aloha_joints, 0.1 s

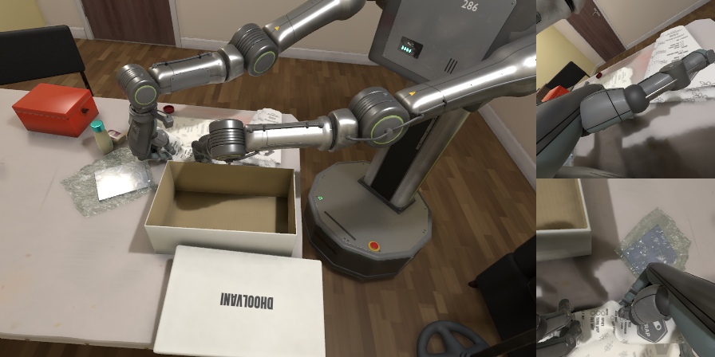R joints 64 17 31 10 -94 -2, 785 -324 740, -59 -13 -80, 81 -3 -59, 0, tips 15 47 149, 21 61 149, 8 54 74, -12 51 66, -26 50 60. L joints 70 -14 25 43 -79 -80, 698 -191 735, 3 -4 -100, 25 97 -3, 83, tips 146 -24 50, 25 -125 148, 5 -126 149, -15 -126 145, -32 -83 130. Torso joints 609. Camera 997 336 1367, -46 -49 -74, -78 62 7
[1.228, -0.240, 0.434, 0.747, -1.375, -1.403, 0.73, 0.146, -0.024, 0.050, 0.025, -0.125, 0.148, 0.005, -0.126, 0.149, -0.015, -0.126, 0.145, -0.032, -0.083, 0.130, 1.123, 0.299, 0.536, 0.178, -1.637, -0.032, 0.00, 0.015, 0.047, 0.149, 0.021, 0.061, 0.149, 0.008, 0.054, 0.074, -0.012, 0.051, 0.066, -0.026, 0.050, 0.060, 0.609]

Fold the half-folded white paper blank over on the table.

[1.231, -0.241, 0.428, 0.741, -1.374, -1.403, 0.72, 0.146, -0.024, 0.050, 0.025, -0.124, 0.148, 0.005, -0.124, 0.149, -0.015, -0.125, 0.145, -0.030, -0.083, 0.129, 1.147, 0.277, 0.504, 0.112, -1.633, -0.142, 0.00, 0.019, 0.059, 0.145, 0.021, 0.052, 0.146, 0.008, 0.053, 0.075, -0.012, 0.051, 0.067, -0.026, 0.050, 0.060, 0.609]
